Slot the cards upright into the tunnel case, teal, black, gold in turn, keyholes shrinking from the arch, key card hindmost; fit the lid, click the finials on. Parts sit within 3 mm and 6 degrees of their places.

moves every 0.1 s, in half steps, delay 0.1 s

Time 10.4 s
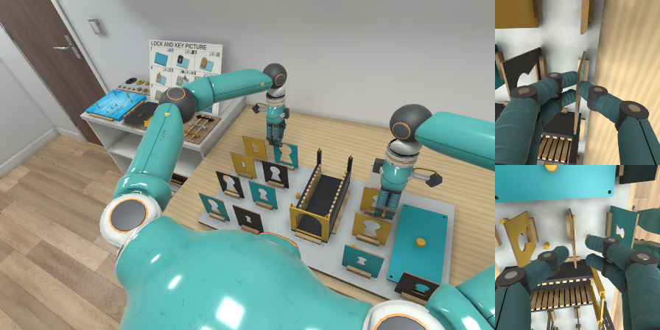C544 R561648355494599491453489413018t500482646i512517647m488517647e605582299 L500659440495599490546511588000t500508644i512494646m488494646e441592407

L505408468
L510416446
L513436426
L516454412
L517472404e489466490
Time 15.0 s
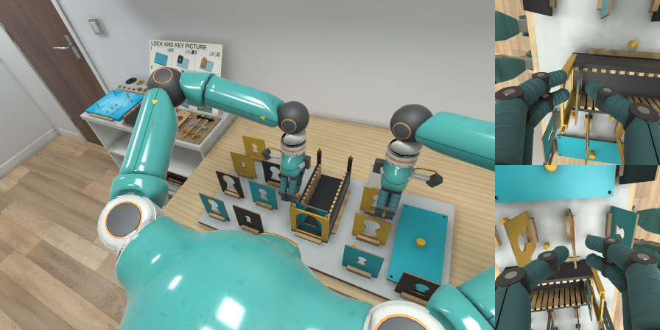C544 R561648355494599491453489413018t500482646i512517647m488517647e605582299 L506651378496599490547511588018t500518645i512481647m488484647e441577403

L414504559e404502500
L414502559e405502494
L414504559
L416502559
L414502559
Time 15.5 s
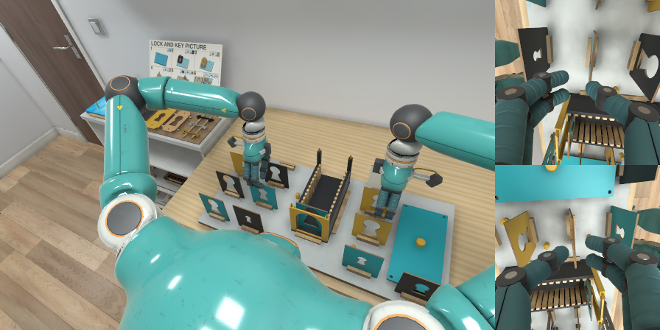C544 R561648355494599491453489413018t500482646i512517647m488517647e605582299 L484652392496599490546511588018t500518645i512482647m488484647e415578403

L414502557
L416502558
L416504558
L425508552
L439512542
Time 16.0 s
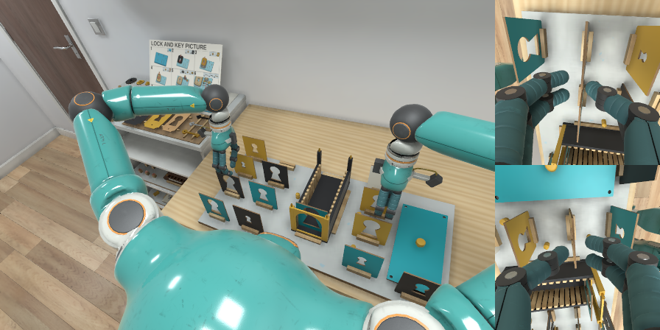C544 R561648355494599491453489413018t500482646i512517647m488517647e605582299 L459653410496599489546511588018t500518645i512482647m488484647e393581396

L463518527e481500487
L485522512
L497516503
L498510499
L500504500
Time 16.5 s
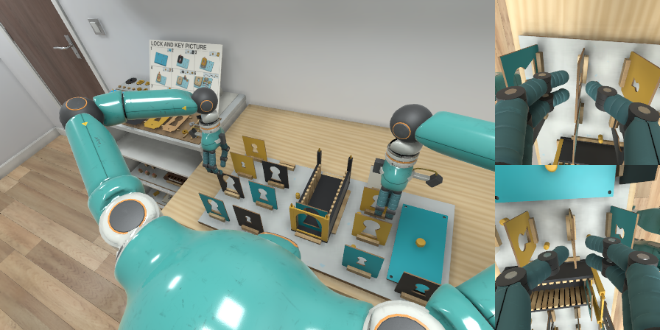C544 R561648355494599491453489413018t500482646i512517647m488517647e605582299 L451657414496599490547511588018t500518645i512482647m488484647e388582393

hold
hold
L500510500t500497500i500504500m500502500
L499520497t500496499i500504499m500504499
L499524497t500498500i500503500m500502500
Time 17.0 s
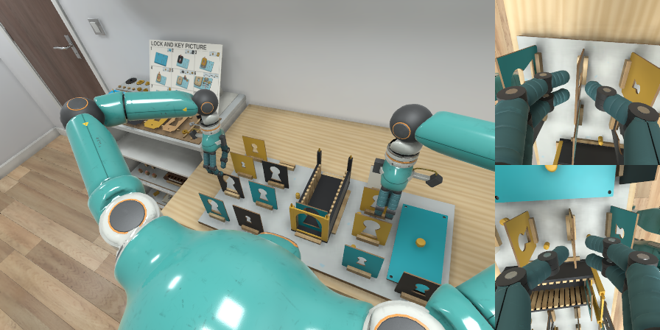C544 R561648355494599491453489413018t500482646i512517647m488517647e605582299 L451658415496599490546511588017t500517645i512483647m488484647e388582393

L501522498t500496499i500504499m500505499
Lt500501501i500499500m500500501
Lt500501501i500499500m500499500
L500500500
Lt500495500i500504500m500505500
Lm500505500
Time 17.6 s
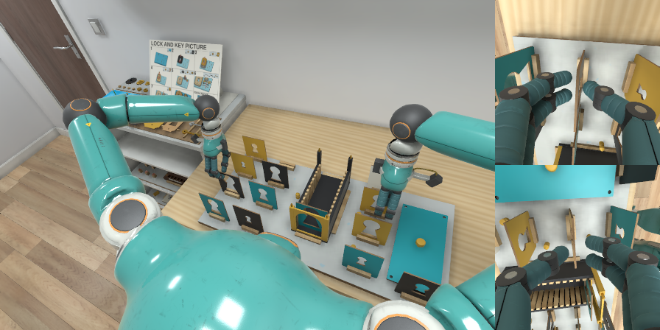C544 R561648355494599491453489413018t500482646i512517647m488517647e605582299 L451663414495599490546511588012t500515646i512486646m488486647e388584394

Lt500495500m500505500
Lt500495500i500504500m500506500
Lt500495500i500504500m500505500
Lt500500499i500504501m500501500
Lt500498499i500501500m500503499
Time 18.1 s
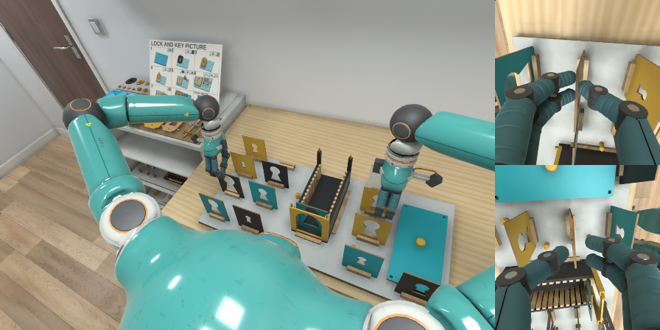C544 R561648355494599491453489413018t500482646i512517647m488517647e605582299 L451663414495599490546511588000t500509646i512491647m488492648e388584394

Lt500488494i500507496m500511495
Lt500477488i500515492m500518491
Lt500471482i500521489m500524487
L500490500i500520489
L500474500
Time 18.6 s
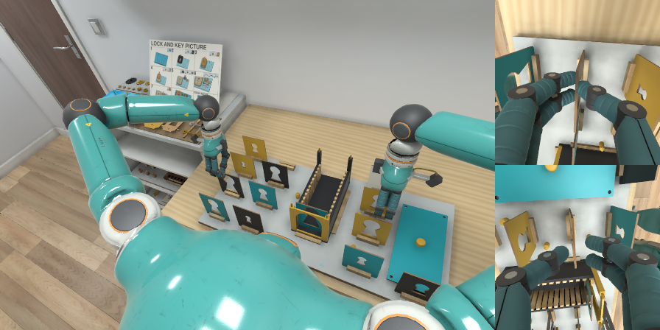C544 R561648355494599491453489413018t500482646i512517647m488517647e605582299 L451663414495599490546511588000t500507645i512493646m488493647e388584394

L500448500
L502420501t500474484
L508402496
L518398491
L534408480e523468502
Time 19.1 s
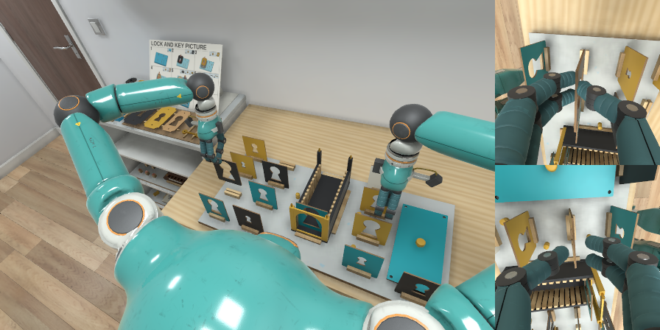C544 R561648355494599491453489413018t500482646i512517647m488517647e605582299 L453643413496599490546511588000t500506645i512493646m488493647e387580392

L554422466
L572442457
L583466451
L591482447500500500500
L591490445e578476519
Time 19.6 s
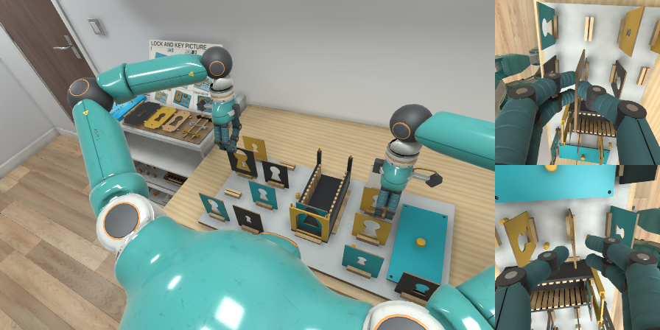C544 R561648355494599491453489413018t500482646i512517647m488517647e605582299 L470627403495599490547511588000t500506645i512493646m488493647e398572395

L591494445e584476515
L592494443e588476510
L594494444
L593496446
L588506448
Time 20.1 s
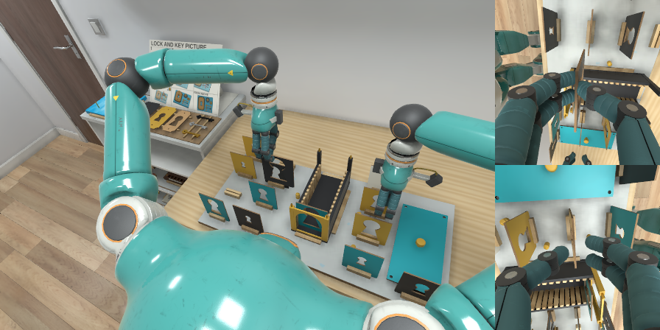C544 R561648355495599491453489413018t500482646i512517647m488517647e605582299 L493625389495599490547511588000t500506645i512493646m488493647e422566399

L583522451
L568544458
L546570472
L527572484
L511554493
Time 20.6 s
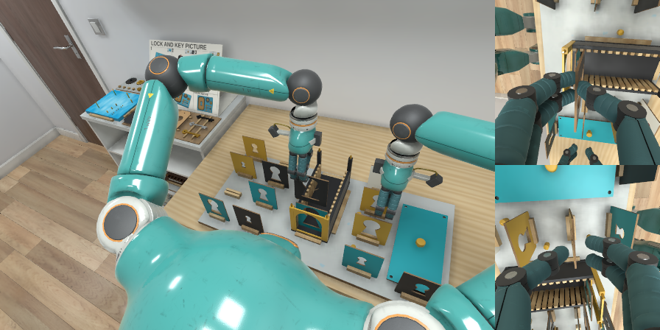C544 R561648355494599491453489413018t500482646i512517647m488517647e605582299 L514636377495599490547511588000t500506645i512493646m488493647e444568399

L501530498
L498516499
hold
hold
Li500521488
hold
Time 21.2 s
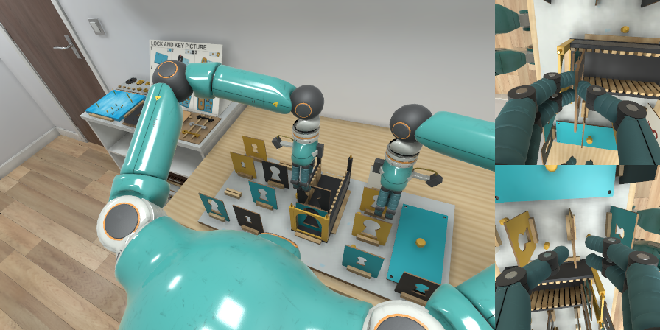C544 R561648355494599491453489413018t500482646i512517647m488517647e605582299 L515643377496599490547511588000t500506645i512493646m488493647e447572400

L500500500
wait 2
L502504501
R500502500 L504508499
R500514500 L503512499e505498498
R500530500t500503500i500497500m500497500 L501516498
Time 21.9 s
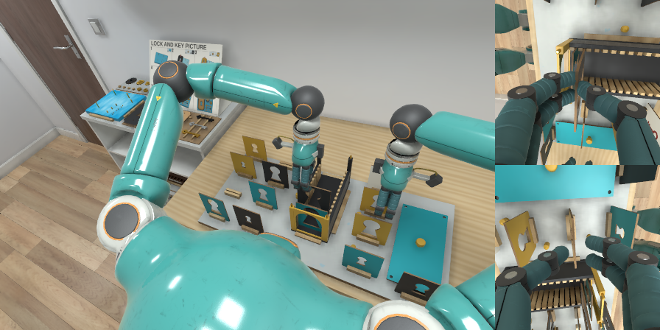C544 R561649355494599491453489413018t500482646i512517647m488517647e605582299 L515643377496599490547511588000t500507645i512493646m488493647e447573400

R501548498t500505498i500497499m500497499 L500520500
R503560499501502498500t500503500i500498500m500498500 L499528502
R502552501t500505498i500496499m500496499 L499542502
R500536500t500501501i500498501m500498501 L497554501
R498518499t500503501i500496501m500496501 L497550501
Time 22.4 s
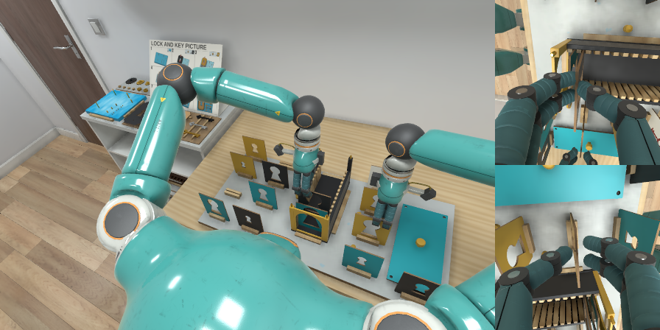C544 R561661355495599491452490413011t500486645i512514646m488514646e606588301 L515651377496599490547511588000t500507645i512493646m488493647e449575401

Rt500502501i500496500m500496500 L497534501t500480489i500516492m500519490
R500500500t500504501i500494500m500494500 L500516500t500493497i500506498m500507497
Rt500505500i500494500m500494500 Lt500501500i500499500m500499500
Rt500505500i500495500m500495500 Lt500502500i500498500m500498500
Rt500507496i500495497m500495497 Lt500503500i500497500m500497500
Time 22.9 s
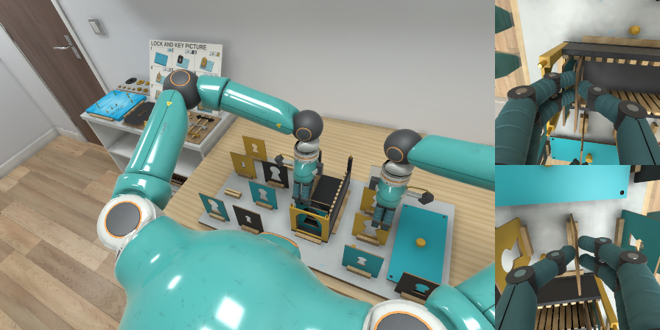C544 R561663355495599491452490413001t500490646i512508647m488508647e606589301 L515659377496599490547511588000t500508645i512492646m488492647e450579402

Rt500518490i500487493m500487493 L500500500i500497500m500497500
Rt500527483i500480488m500480488 Lt500502499i500497500m500497500
Rt500527483i500479488m500479488 Lt500501499i500497500m500497500
Ri500478488m500478488 Lm500497500
Li500497500m500497501
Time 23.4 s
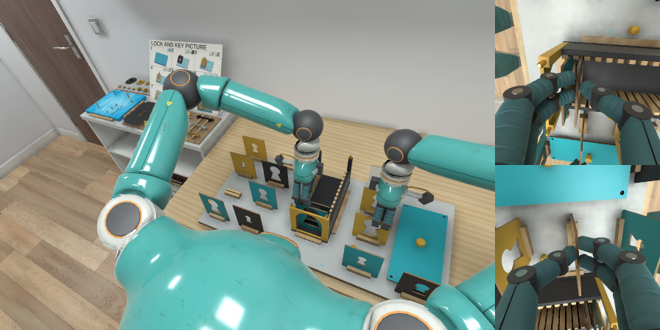C544 R561663355495599491452490413000t500493645i512506646m488506646e606589301 L515659377496599490547511588005t500511645i512490646m488490646e450579402

R500498500 Lt500504501i500492501m500491501
R500484500 L500498500t500506501i500490501m500489501
R500466500 L498494499i500489502m500488501
R495440502 L496482499i500490502m500490501
R487420506e489460502 L492470499
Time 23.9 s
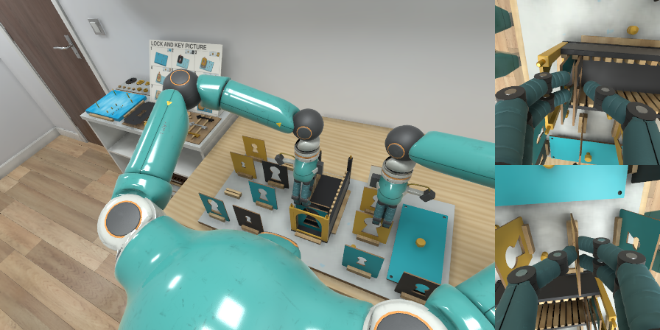C544 R561660355495599491452490413000t500493645i512506646m488506646e606588301 L515658377496599490546511588016t500516645i512483646m488483646e449579402

R468416518e478454520 L471468505t500501500i500501500m500500501
R448428528 L443474512i500505500m500504500
R429448541 L420484517i500506500m500505500
R416472545 L404500519m500504499
R411484547e445488578 L400504520e397496498
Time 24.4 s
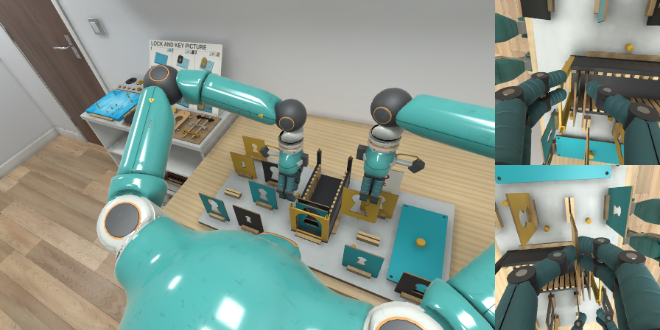C544 R551640361495600491452490413000t500493645i512506646m488506646e600578309 L504651379496599490547510588020t500518646i512481647m488481647e437575403

R413490548e441488572 L398502519e396496489
R424500541e444496563 L398500519e393500484
R439510534e456504548 L398502519
R466524520e475510529 L400504518
R487526508 L400502520
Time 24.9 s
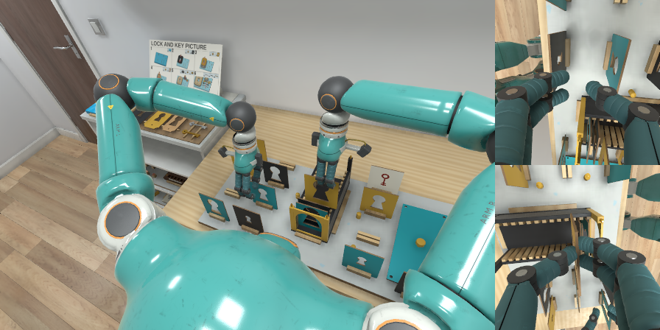C544 R531638372496599491452490413000t500493645i512506646m488506646e585577327 L479652384496599490547510588018t500518646i512483647m488483647e407575400

R498520499 L400502520
R500510500 L402502519
L414506516
L430514513
L459520509
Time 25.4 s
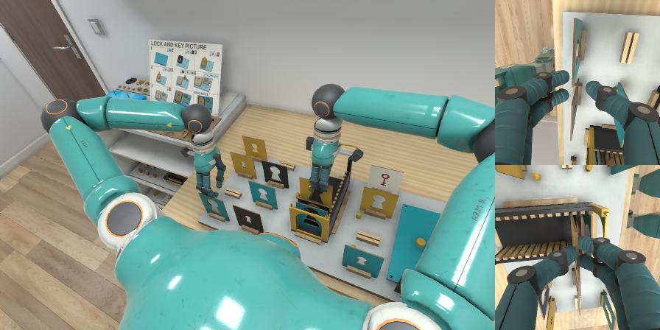C544 R527643374495599491452490413000t500493645i512506646m488506646e584579329 L449653389496599490547510588018t500518646i512483647m488483647e380579386

L482524504
L496516501
L500508500
L500502500
hold
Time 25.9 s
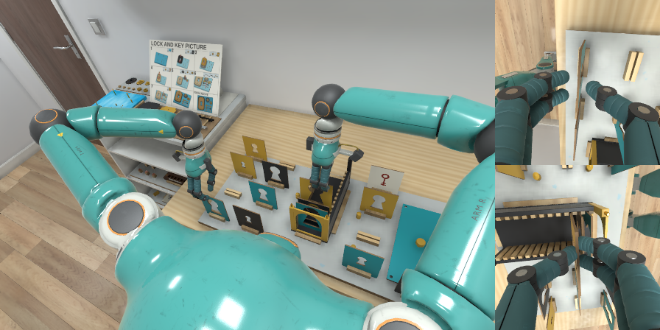C544 R528643374495599491452490413000t500493645i512506646m488506646e584579329 L443657390496599490547511588018t500518646i512483647m488483647e375581383

hold
hold
R500502500 L500512500t500498499i500502499m500501499
R497506501500498500500 L500522500t500493498i500507498m500505499
R497512501 L500524500t500498499i500503499m500501500
R499516502 L501522498t500493497i500506498m500505498
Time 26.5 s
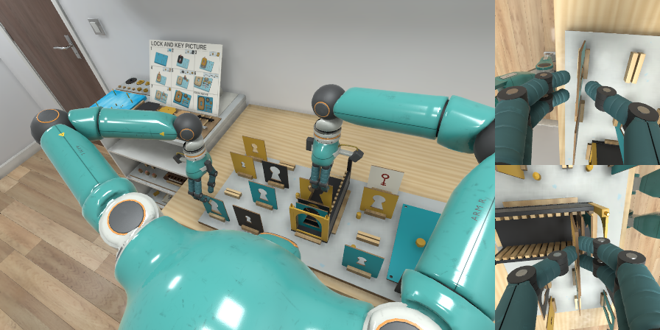C544 R527644374495600491452490413000t500493645i512506646m488506646e584579329 L443660390495599490546511588014t500516645i512485646m488484646e376582384

R500522500 L501514498t500498501i500503501m500503501
R501528498
R501542498 Lt500500502i500502501m500502501
R500554500 Lt500497501i500504500m500504500
R500550500 Lt500496500i500505500m500505500
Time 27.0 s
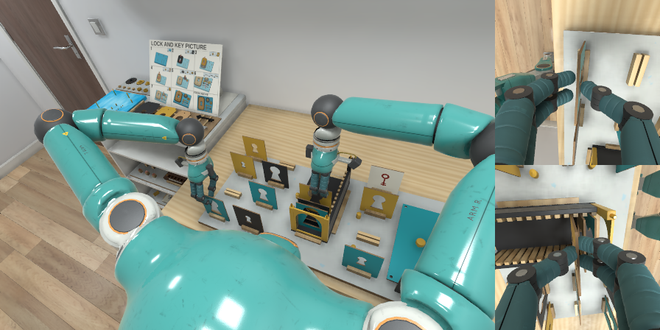C544 R527649374495600491453490413000t500493645i512506646m488506646e584583330 L443663390495599490547511588006t500512645i512490647m488488647e376582385

R500534500t500520489i500483492m500483492e501512503 L499498502t500496500i500505500m500505500
R502518501t500507497i500494498m500494498 L499484502t500501500i500500499m500505500
Rt500499500i500501500m500501500 L500464500t500492496i500506497m500505497
Rt500498500i500502500m500502500 L506438500t500481490i500514493m500512494
Rt500501499i500499499m500499499 L518416498t500472483i500521489m500519489
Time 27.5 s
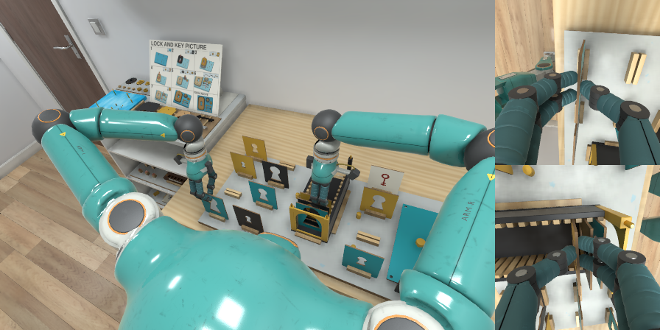C544 R528659375496599491453490413000t500491645i512507647m488507647e585587331 L443659390495599490546511588000t500510646i512493646m488493647e375582383

R500496500t500500499i500500499m500500499 L539412497500500500500t500473483
R500492500t500495500i500506500m500506500 L561422494t500474484i500521489m500520489e551468530
R502480501t500491500i500510500m500510500 L582444490e572462542
R508468501 L595462489e590462546
R531466502t500496500i500505500m500505500 L601472489
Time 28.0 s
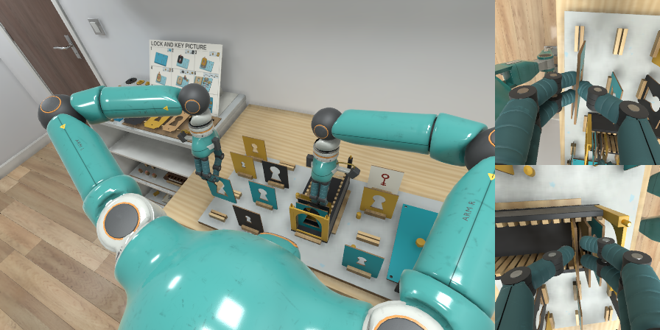C544 R528657375496600491453490413010t500486645i512513646m488513646e585586331 L456639389496599491547510588000t500507644i512494646m488493646e385574388

R557474505i500501500m500501500 L603478490
R584488508 L604480488
R600502510e540504459 L601480489
R607506510498502499500e535506461 L601480489
R602504510e532510463 L601478489
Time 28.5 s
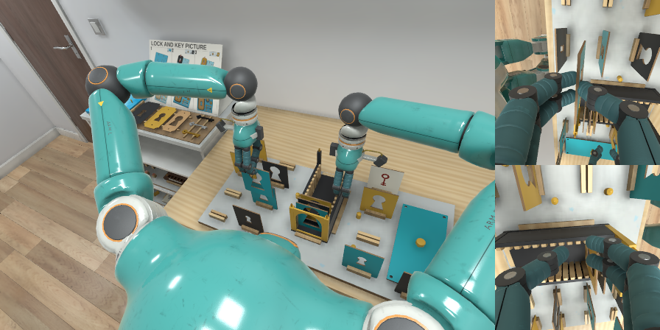C544 R545652376495599491453490413018t500482645i512517646m488517646e592585322 L484632386495599490547511588000t500507644i512494646m488493646e413568398

R594508510e526510469 L603478490
R582518508e519510477 L601486489
R551522505e510510489 L595498489
R520526503 L586518490
R504520501 L563550495
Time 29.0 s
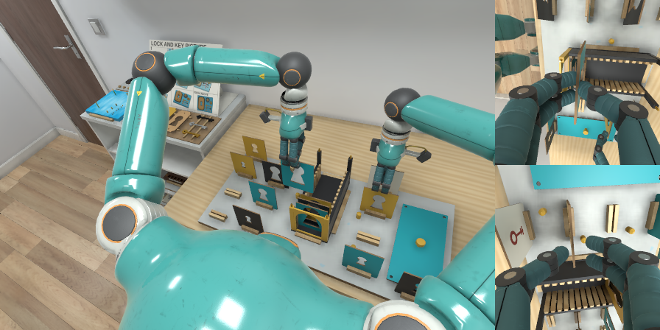C544 R567655378495599490452489413018t500482645i512517646m488517646e598588315 L509627383495599490547511588000t500507644i512494646m488493646e441565398

R502508501 L539568497
L520560498
L507540498
L501522498
L498510499e501496498
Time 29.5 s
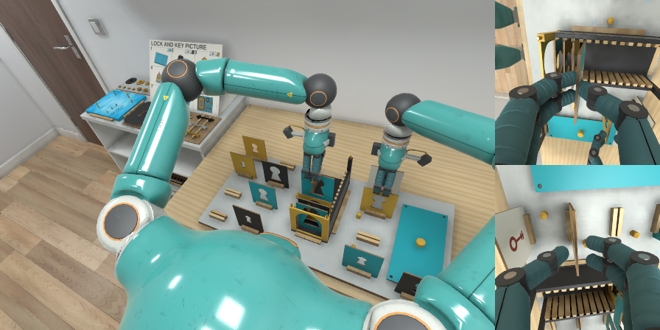C544 R569658378495599490452489413018t500482645i512517646m488517646e599589315 L522641382496599490547511588000t500507644i512494646m488493646e453572398

hold
hold
hold
L502506501
L502510501
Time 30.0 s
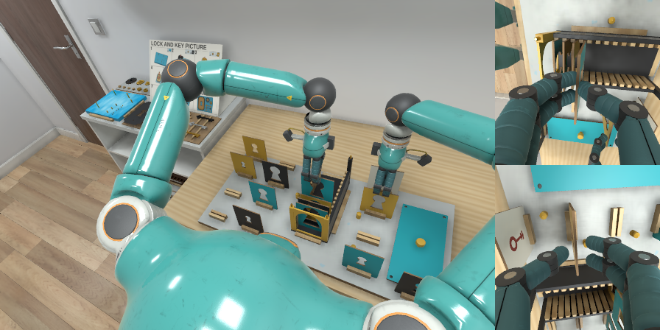C544 R569658378495599490452489413018t500482645i512517646m488517646e599589315 L522642382496599490547511588000t500507644i512494646m488493646e453571398

L502514501
L500516500
L498520499
L500526500
L500542500
